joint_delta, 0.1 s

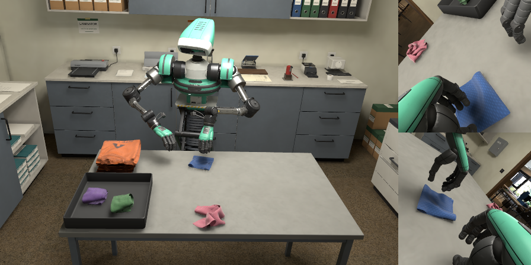R joints 54 42 -59 88 87 -42 -33, 563 -71 79, 15 24 -96, 48 83 29, 26, tips 15 26 125, 21 68 125, 4 68 125, -13 68 122, -28 70 110. L joints 52 35 -53 99 40 -80 39, 538 118 78, -14 2 -99, -98 16 14, 31, tips 15 -24 124, 21 -70 125, 4 -70 125, -13 -71 122, -27 -73 109. Torso joints 286. Base. Camera 2235 295 1012, -89 -11 -44, -14 99 3

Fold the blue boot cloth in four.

R500500500500500500500501t500500500i500500500m500501500r500501500l500500500 L497493497482503505494500t500500500i501500500m500500500r500501500l500501500
